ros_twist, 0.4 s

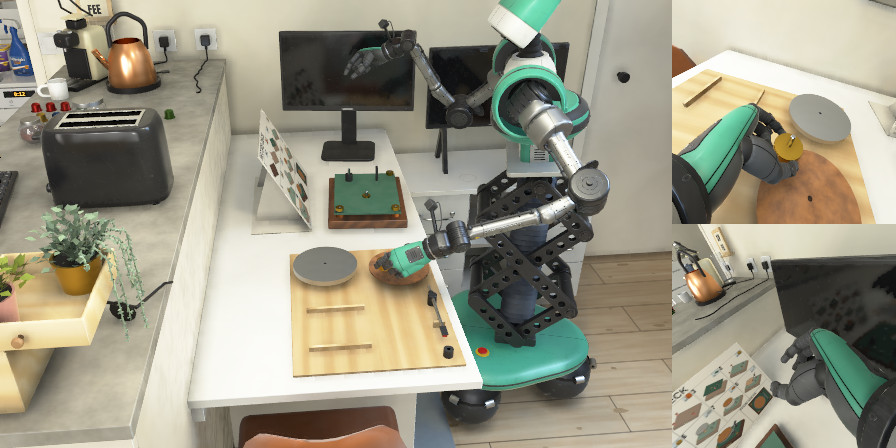R 604 -199 382, 59 50 -64, 65 -76 1, 20, tips 14 23 124, 15 71 126, 7 44 74, -10 40 66, -22 39 59. L 376 491 81, 53 -52 -67, -70 -71 0, 27, tips 14 -18 124, 14 -74 125, 6 -45 63, -10 -42 56, -22 -42 51. Base. Camera 184 1952 1034, 19 -85 -49, -98 -21 -2

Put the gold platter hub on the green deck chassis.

right_twist: {linear: {x: 0.000, y: 0.000, z: 0.000}, angular: {x: 0.00, y: 0.00, z: 0.00}}
right_gripper: {position: 0.020}
right_thumb: {thumb_x: 0.000, thumb_y: 0.000, thumb_z: 0.000}
right_index: {index_x: 0.000, index_y: 0.000, index_z: 0.000}
right_middle: {middle_x: 0.000, middle_y: 0.000, middle_z: 0.000}
right_ring: {ring_x: 0.000, ring_y: 0.000, ring_z: 0.000}
right_little: {little_x: 0.000, little_y: 0.000, little_z: 0.000}
left_twist: {linear: {x: 0.067, y: -0.228, z: 0.015}, angular: {x: -0.01, y: 0.00, z: -0.45}}
left_gripper: {position: 0.012}
left_thumb: {thumb_x: 0.000, thumb_y: 0.000, thumb_z: 0.000}
left_index: {index_x: 0.000, index_y: 0.000, index_z: 0.000}
left_middle: {middle_x: 0.000, middle_y: 0.000, middle_z: 0.000}
left_ring: {ring_x: 0.000, ring_y: 0.000, ring_z: 0.000}
left_little: {little_x: 0.000, little_y: 0.000, little_z: 0.000}
cmd_vel: {linear: {x: 0.000, y: 0.000}, angular: {z: 0.000}}
